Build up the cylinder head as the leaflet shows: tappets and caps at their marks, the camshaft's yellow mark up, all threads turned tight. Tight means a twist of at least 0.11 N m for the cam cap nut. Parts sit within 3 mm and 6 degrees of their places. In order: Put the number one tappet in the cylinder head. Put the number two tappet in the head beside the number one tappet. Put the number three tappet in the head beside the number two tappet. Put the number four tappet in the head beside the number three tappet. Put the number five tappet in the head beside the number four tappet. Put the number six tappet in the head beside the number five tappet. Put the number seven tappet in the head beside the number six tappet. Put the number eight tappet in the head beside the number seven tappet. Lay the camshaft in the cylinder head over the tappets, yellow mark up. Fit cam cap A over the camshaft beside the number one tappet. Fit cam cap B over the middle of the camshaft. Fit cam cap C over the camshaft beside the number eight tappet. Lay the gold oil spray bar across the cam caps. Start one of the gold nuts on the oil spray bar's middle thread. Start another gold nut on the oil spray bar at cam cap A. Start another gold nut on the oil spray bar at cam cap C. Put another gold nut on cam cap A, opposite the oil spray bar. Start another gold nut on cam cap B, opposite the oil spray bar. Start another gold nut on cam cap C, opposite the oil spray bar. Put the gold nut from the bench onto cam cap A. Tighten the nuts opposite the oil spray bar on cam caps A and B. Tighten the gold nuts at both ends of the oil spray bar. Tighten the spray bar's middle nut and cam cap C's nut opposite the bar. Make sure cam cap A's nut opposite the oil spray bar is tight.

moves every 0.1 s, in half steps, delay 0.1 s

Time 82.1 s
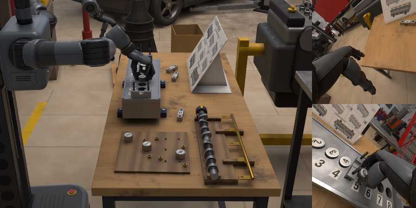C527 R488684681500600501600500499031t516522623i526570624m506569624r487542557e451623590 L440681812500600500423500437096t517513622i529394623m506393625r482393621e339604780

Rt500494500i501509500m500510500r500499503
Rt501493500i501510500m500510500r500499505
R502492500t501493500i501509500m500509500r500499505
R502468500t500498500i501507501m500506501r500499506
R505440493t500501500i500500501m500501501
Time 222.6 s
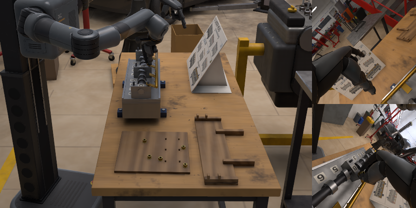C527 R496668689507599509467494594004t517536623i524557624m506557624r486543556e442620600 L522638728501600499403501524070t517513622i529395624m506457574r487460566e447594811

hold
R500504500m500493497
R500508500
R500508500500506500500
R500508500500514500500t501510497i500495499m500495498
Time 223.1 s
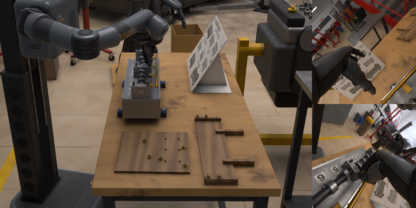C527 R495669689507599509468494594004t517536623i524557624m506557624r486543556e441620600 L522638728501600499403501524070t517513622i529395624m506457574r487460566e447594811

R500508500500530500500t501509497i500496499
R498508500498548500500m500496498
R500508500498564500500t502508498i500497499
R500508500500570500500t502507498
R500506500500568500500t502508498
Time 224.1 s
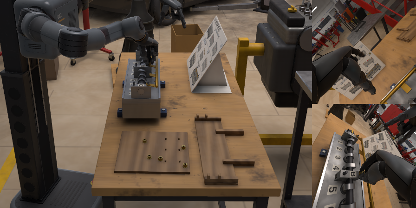C527 R495669689511599498559494580005t517536623i524557624m506557624r486543556e433618591 L522638728501600499403501524070t517513622i529395624m506457574r487460566e447594811

R503506504500576500500
R503506504500586500500
R503506504500596500500e549526561
R505506503500604502500
R505504503500608502500
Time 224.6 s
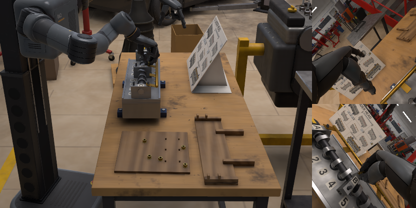C527 R495669690507599492599494514005t517536623i524557624m506557624r486543556e444625604 L522638728501600499403501524070t517513622i529395624m506457574r487460566e447594811

R504504501498604500500e552500595
R502500502498566498500e536470564
R502494500
R502494500500504500500
hold
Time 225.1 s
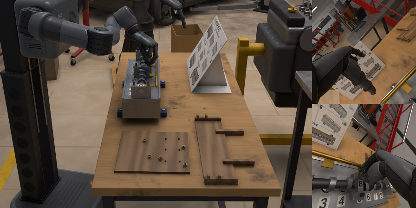C527 R496669690502599489590494457005t516536624i524557624m506557624r486543556e451623617 L522638728501600499403501524070t517513622i529395624m506457574r487460566e447594811

R500496500
Rt502507498m500497499
R500498500498498500500t502506498i500497499e502486502
R500498500492484500500i500498499r500499501e504458499
R498500502487466499500e500448490
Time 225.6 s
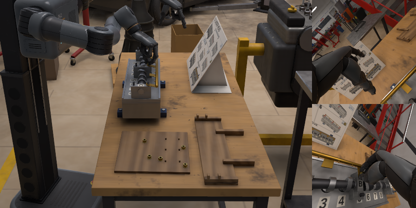C527 R496669690502599488591493458005t517535624i524557624m506557624r486543556e452619617 L522638728501600499403501524070t517513622i529395624m506457574r487460566e447594811

R498500500491438498500
R496498499498410498500t501509498i500496499m500497498
R495498497502400500500t501511497m500496498
R495500495502402500500r500501500
R497500496502410500500t500510497i500495498
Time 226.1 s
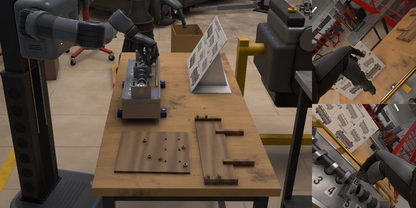C527 R495669690513598487596491528004t518536624i524557625m506557624r487542557e441613599 L522638728501600499403501524070t517513622i529395624m506457574r487460566e446595811

R499500496502418500500t499508497i500495498
R499500496502428500500t499506498i500496498m500497498r500500499
R499500496500438502500
R500500498500446502500t499507498i500495498m500496498e491452498
R500500498502450500500t499510497i500493498m500495498
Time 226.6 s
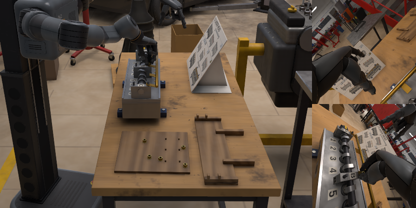C527 R495669689518598498556492583005t518536623i524558624m506557624r486543556e433605591 L522638728501600499403501524070t517513622i529395624m506457574r487460566e447594811

R499500496502452500500t500513496m500494498
R501500496500452500500e507472513
R502500498498448500500t500512496m500494497
R502500498498442500500t499509497i500494498m500495497
R504500497500430500500t499508498i500495498m500496498
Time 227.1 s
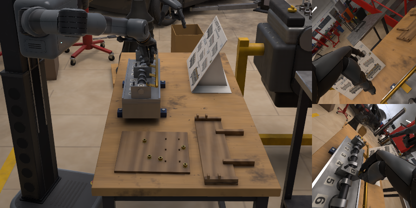C527 R495669689517598506512492599004t518537623i524557624m506557624r486543556e435601594 L522638728501600499403501524070t517513622i529395624m506457574r487460566e447594811

R504500497500420502500t499507497
R502498498502442502500
R500498500502476502500
Rt499510497i500494498m500495498
Rt500515495i499492497m500493497
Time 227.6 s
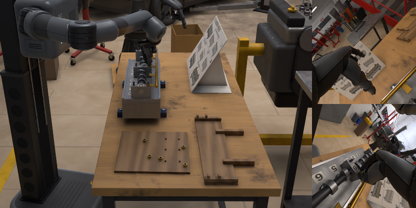C527 R496669689512598515467490594005t518536623i524557624m506557624r486543556e440611598 L522638728501600499403501524070t517513622i529395624m506457574r487460566e447594811

Rt500516495i499491497
R500500500t500515495i499492497
R500504500498500500500t500514496
R498506500498504500500t500512496i500493497m500494497
R498508500500510500500t500511497i500494498
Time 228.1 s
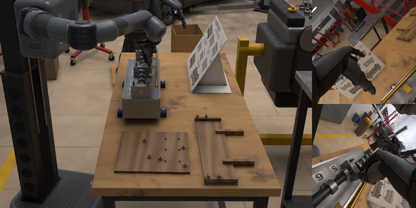C527 R495669689512598514468491594004t517536623i524557624m506556624r486543556e440611598 L522638728501600499403501524070t517513622i529395624m506457574r487460566e447594811

R498508500500528500500t500510497m500495498
R498508500498546500500i500496499m500496498e480462482
R500508500498556500500t500510497
R500508502498560500500t501509497m500496498
R500508502500558500500
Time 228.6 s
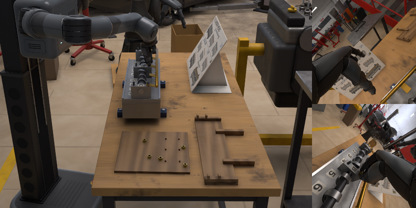C527 R495669689516598508503492600004t515536623i524556624m506557624r486543556e435600594 L522638728501600499403501524070t517513622i529395624m506457574r487460566e447594811

R500508502500554500500i500497499
R500506500500548502500t502509497
R500506502500542502500t503511497i500496499m500495498
R500506502500540500500m500494498
R500506500502540500500t503513496
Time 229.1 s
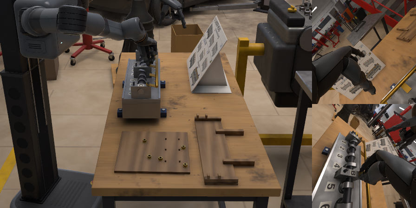C527 R495669690518598500546492588004t515536623i524556624m506557624r486543556e433600593 L522638728501600499403501524070t517513622i529395624m506457574r487460566e447594811

R500506502500544500500t503512496
R502506502500554500500t503511497m500495498
R503506504500568500500t503509498e527532521
R503506504500580500500i500497499
R503506504498590500500t502508498m500496498
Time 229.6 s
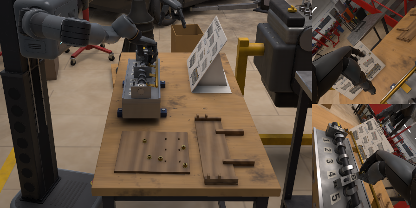C527 R495669690516598492584491554004t516536624i524556624m506557624r486543556e439609597 L522638728501600499403501524070t517513622i529395624m506457574r487460566e447594811

R505506503498600502500t502507498i500498499e562518583
R507506503498606500500t502506498m500497499
R507506503498606500500i500499499r500500501e556522603
R502502502498582500500t501508498i500499500e537504580
R500498500498542500500t502511497i500498500m500496499e517480543
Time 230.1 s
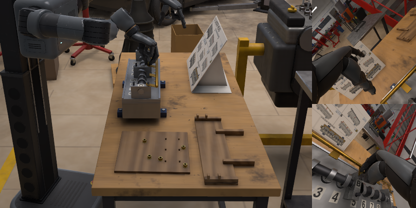C527 R496669691503599483594491467005t516535624i524556624m506557624r486543557e453613619 L522638728501600499403501524070t517513622i529395624m506457574r487460566e447594811

R500496498t502512496i500496499m500494497
R500496498m500494497
Rt502509497i500497499m500496498
Rt502508498r500500499
Rt502508498i500498499
R500498498508492500500
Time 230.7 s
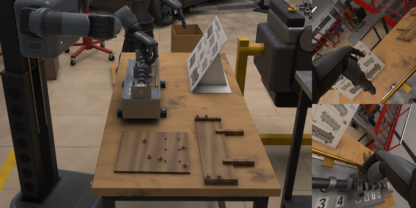C527 R496669691501598482590491457005t516536624i524556624m506557624r486543557e453610621 L522638728501600499403501524070t517513622i529395624m506457574r487460566e447594811

R501498494523478503500t501508498
R500498492526450505500t501507498
R499498494515418503500e449492410
R497500496504400501500m500498499
R498500498500396500500
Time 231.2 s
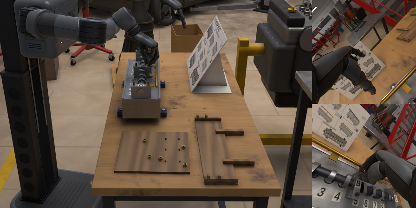C527 R496669690502600497600498501005t518535624i524557624m506556624r486543556e443610602 L522638728501600499403501524070t517513622i529395624m506457574r487460566e446594811

R500498498502400500500t499508497i500496499e452482445
R500498498502410500500t499509497m500497499
R500500498502424500500i500495498
R500500498502436500500t499510497i500494498
R502498498502446500500
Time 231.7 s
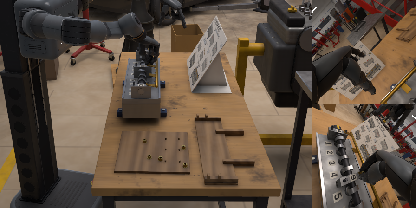C527 R495669690504600499567498574004t517536623i524557624m506556624r486543556e435604593 L522638728501600499403501524070t517513622i529395624m506457574r487460566e447594811

R502498500500454500500m500496498
R502498500500456500500
R502498500500456500500e510496510
R502498498500452500500
R502500498500444500500
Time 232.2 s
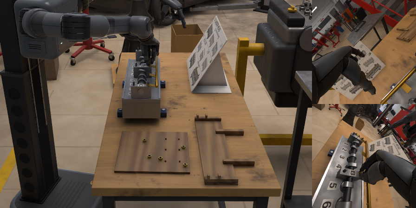C527 R495669689505600501529498596004t517536623i524557624m506556624r486543556e437603595 L522638728501600499403501524070t517513622i529395624m506457574r487460566e447594811

R502498500500430502500t499508497i500495498m500497499
R502498500500416502500
R502498500500430500500
R500498502500464500500t500509497
Rt500511497i499493498m500495498
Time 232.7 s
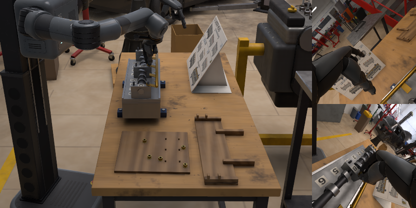C527 R496669689503600503469498595004t516536623i524557624m506556624r486543556e444613603 L522638728501600499403501524070t517513622i529395624m506457574r487460566e447594811

R500498500t500512496
hold
R500500502t500510497i500494498
R500502502t500509497i500495498m500496498
R500506500500504500500t500508497
R500508500500508500500t500508498m500497499e499494496
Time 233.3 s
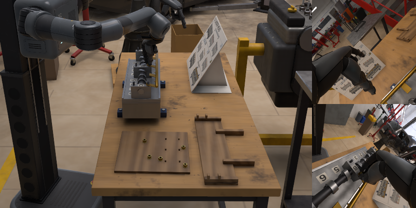C527 R496669689503600503468498595004t516536623i524557624m506556624r486543556e444613603 L522638728501600499403501524070t517513622i529395624m506457574r487460566e447594811

R500508500500522502500e491488487
R500508500500540502500t500512496i500495498m500497499
R500508500498554500500
R502508500498564500500t501512496
R502508500498564502500
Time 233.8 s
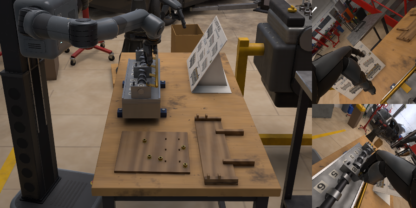C527 R495669689504600502494498600004t515536623i524556624m506556623r486543556e440609599 L522638728501600499403501524070t517513622i529395624m506457574r487460566e447594811

R502508500500558502500t502513496i500494498m500496499e481462486
R502508500500552500500m500495499e486466493
R502506500500546500500t502514496e491480496
R502508500500544502500
R502506500500546502500t502513496m500496499
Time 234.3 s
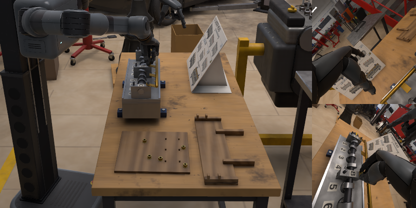C527 R495669690505600500548498588004t515535623i524555624m506556623r486543556e435600595 L522638728501600499403501524070t517513622i529395624m506457574r487460566e447594811

R502506500500552502500t502512496i500496498m500497499
R502508500500558500500t502510497i500496499m500498499
R500508500498568500500i500497499
R502506500498578502500e525520521
R502506502500588502500
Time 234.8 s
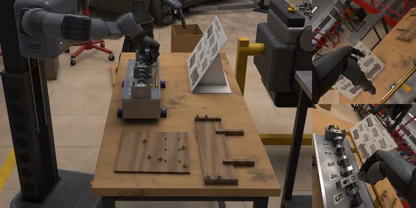C527 R495669690504600498586498550004t515535623i524556624m506556623r486543556e438605597 L522638728501600499403501524070t517513622i529395624m506457574r487460566e447594811

R502506502500596500500t502510497i500496498
R502506500500600500500t502511497e551516569
R504506499498602500500i500495498m500497499
R502504500498580500500t503513496m500496499e538508566
R500498500498540500500
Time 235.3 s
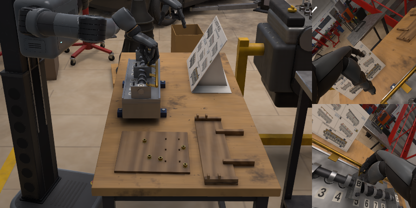C527 R496669690501600497594498465004t515535624i524555623m506556623r486543556e450609613 L522638728501600499403501524070t517513622i529395624m506457574r487460566e447593811

R500496498
Rt503512496
hold
R500496498500500500500t503511496
Rt503510497
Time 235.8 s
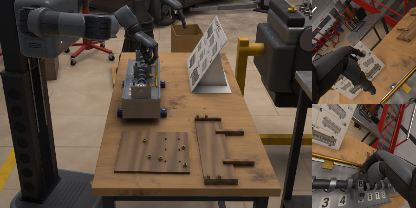C527 R496669690500600496590498456004t516536623i524556624m506557624r486543556e451609615 L522638728501600499403501524070t517513622i529395624m506457574r487460566e447593811

R500498500495492495500
R496500503485478485500
R494500501484450481500
R496500499492418489500e462476434
R497500496500398498500
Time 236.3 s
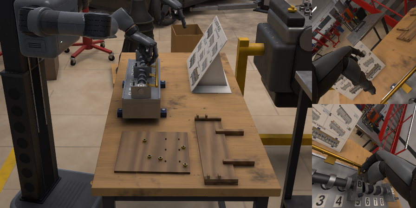C527 R496669690512599489598486483004t517536623i524556624m506556624r486543556e447606609 L522638728501600499403501524070t517513622i529395624m506457574r487460566e447594811

R497498495502394500500t500510497m500497499e430482406
R499498494502400500500
R499500496502410500500
R499500496502424500500
R501500496502436502500e484448501
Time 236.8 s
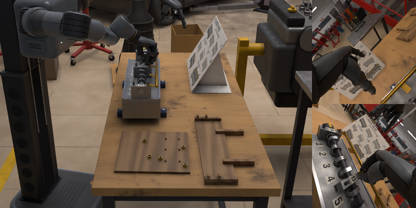C527 R495669689517599501573486567004t517536623i524557624m506557624r486543556e433600592 L522638728501600499403501524070t517513622i529395624m506457574r487460566e447594811

R502500498502446502500t500508498
R500500500502456500500
R500500500500466500500
R502498500500476500500i500495498e507420556
R505498497500482498500t500507498i500496499m500497498e505458536
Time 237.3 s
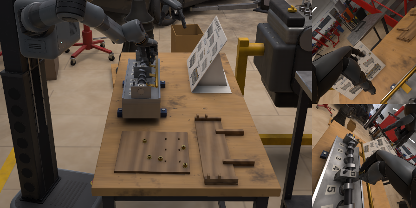C527 R495668689515598509538486591004t517536624i524557624m506557624r486543556e433579602 L522638728501600499403501524070t517513622i529395624m506457574r487460566e447594811

R502498502500482498500e504506501
R501498504500478500500t499506498m500498499
R504500501498464502500t499507498m500499500e511598455
R504500499498448500500i500498499r500500501
R506498499500428500500e530604496
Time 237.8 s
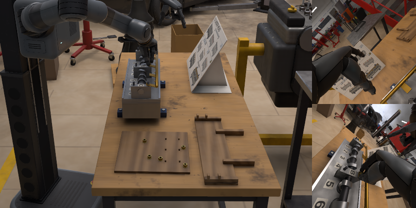C527 R495668689512599512514486598005t517534624i524556624m506556624r486543556e436595597 L522638728501600499403501524070t517513622i529395624m506457574r487460566e447594811

R508498498502416500500
R506498501502438502500t499507498
R504498501502474502500
R502498502500494500500
hold
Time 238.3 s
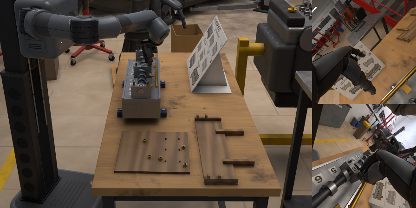C527 R496668689505598517467485593005t517535624i524557624m506556624r486543557e442608600 L522638728501600499403501524070t517513622i529395624m506457574r487460566e447594811

hold
hold
Re500518498
Re499534494 Le500506502
R502502502
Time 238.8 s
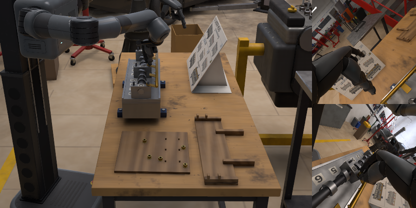C527 R496668689505598517467486593005t517534624i524556624m506556624r486543557e442611600 L522638728501600499403501524070t517513622i529395624m506457574r487460566e447595811

R502504502
R502506502500504500500
R503508504500510500500
R502508502498526500500
R500508502498544500500t498508497i500497499
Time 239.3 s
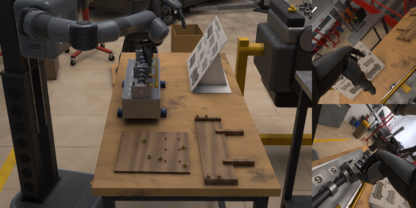C527 R496669689506598517470485594005t517534624i524556624m506556624r486543557e441612599 L522638728501600499403501524070t517513622i529395624m506457574r487460566e447595811

R501508504498560500500t499509497i500496499m500499499
R503506504500568500500t500510497
R503504504502562500500t502512497i500495499m500497499
R503504504502552500500t503514496i500494498m500496498
R503502505502542502500r500500499e493462506
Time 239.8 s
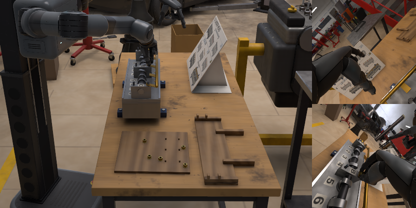C527 R495669689514598511524486596004t514535623i524556624m506556624r486543557e433596594 L521638728501600499403501524070t517513622i529395624m506457574r487460566e447595811

R502502508502534502500t503512496
R500502508502528500500t503512497i500496499m500498499
R500500508502524500500t503512497i500497499
R502500508502522500500t504512497
R502502508500518500500i500498499m500499499
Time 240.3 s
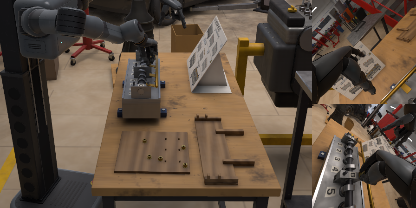C527 R495669690516598508550485585005t514533624i524554624m506555623r486543556e432601591 L522638728501600499403501524070t517513622i529395624m506457574r487460566e447595811

R500502510500528500500t504511497
R499502513500550502500i500499500m500499500
R499502513502570502500t505511497e522558516
R499502516502584500500t506512497e541548532
R499502516502594500500i500498499e559540559
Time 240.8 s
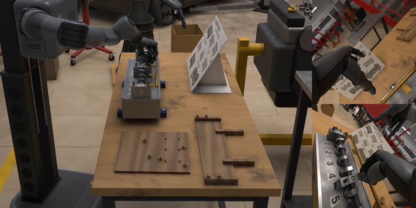C527 R495669690517599500582486556005t514534624i524555624m506556624r486543556e437611594 L522638727501600500403501524070t517513622i529395624m506457574r487460566e447595811

R499500516502600500500t505511497e568532584
R501500516502604500500t504510497i500499499m500496498e570518602
R502500512500604500500t500506498e561512610 Le498492498
R500496508500584500500t500506499m500491496e543502591
R497490505500544498500t501508497i500498499m500487494e523484550
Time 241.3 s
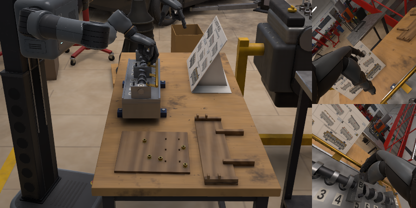C527 R496669693510599488594487470002t517539622i524553623m506562626r486543556e452615618 L522638728501600499403501524070t517513622i529395624m506457574r487460566e446593811

R496490501500514498500t501509497i500497499m500485493e510482516 L497500496
R494492499t501509496m500488495e502492502
Rt501507497
hold
Rt501506498i500497499m500489495
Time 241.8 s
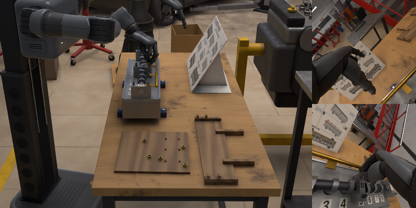C527 R496668693509599487590486459000t517543621i524554623m506562626r486543556e453612620 L522638728501600499403501524070t517513622i529395624m506457574r487460566e447594811

R494496501497496505500
R496496503489482517500t501505498
R497498505483458518500i500498499m500490495 L496498501
R493498504489426508500t500504499m500490496 L496498503
R490498500498404500500e458480415
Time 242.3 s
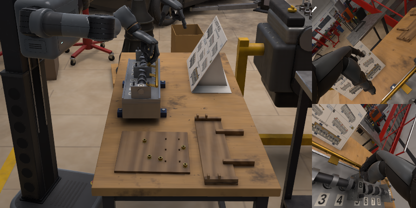C527 R496668693503598479598493483000t518543621i524554623m506560625r486543556e451609616 L522638728501600499403501524070t517513622i529395624m506457574r487460566e446594811

R489498496502396498500t501506498i500497499m500492497e445482401
R493498493502402498500t501504499i500498500m500494498e441486410
R496500491502412498500t500499500i500500501m500498499r500500501
R498500492502424500500r500499502
R500500492502436500500r500499503
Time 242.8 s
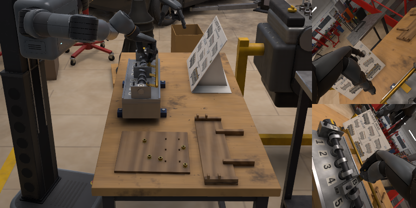C527 R494668693519597489575493566000t518544621i524556624m506554623r486543557e438605596 L522638728501600499403501524070t517513622i529395624m506457574r487460566e446594811

R502500491502446498500t498493502i500501500m500503501r500498510
R504500491500452498500t498492502e486462493
R506500491500456500500t497491503m500502501e493454504
R506500491500458500500t496491503e496452511
R508502488500458498500t494491503
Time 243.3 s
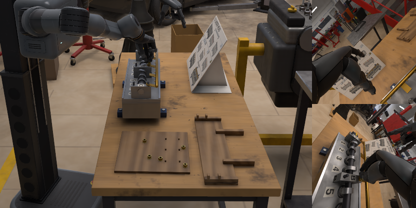C527 R494668693523597500534492594000t520541622i524557624m506557624r487541567e435595596 L522638728501600499403501524070t517513622i529395624m506457574r487460566e446594811

R510502488500456498500t493490502e504490507
R512502489500452498500e509538496
R514502489498440498500t491488502e517582492
R516502489498428498500t490488502e526592505
R516502489502438498500t488487502e523566514
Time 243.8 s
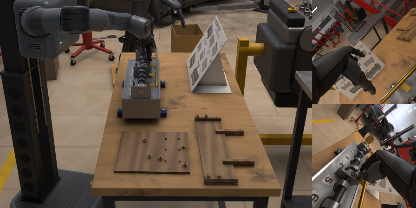C527 R493668693521597510486493599000t522541623i524557624m506557624r487541567e438605596 L521638728502600499403502524070t517513622i529395624m506457574r487460566e446594811

R517502492502468498500t487486502
R519502494t486485502
Rt485484502
Rt483484501
Rt483483501
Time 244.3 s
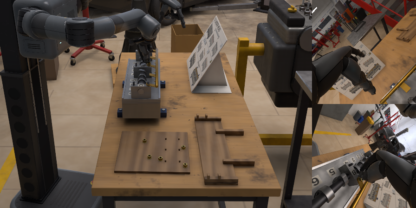C527 R492668692518597515465493593000t521541623i524557624m506557624r487541567e439608598 L521637728502600499403502524070t517513622i529395624m506457574r487460566e446594811

R521506494t482482501
R523508493500504498500t482482501
R524510495500510498500t481482501
R525510495500524498500t481481501
R525510495498540498500t482481501
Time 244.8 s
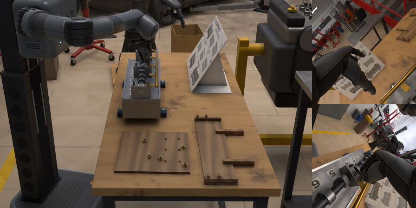C527 R492668692519597513473492596001t518540622i524557624m506557624r487541567e438607596 L521637728502600499403502524070t517513622i529395624m506457574r487460566e446594811

R526510497498552500500t482480501e483458489
R525510495500554500500t483479501e485438499
R525508493500554498500
R523508491500552498500t484479502
R520506488502550500500t484478502 L509504494
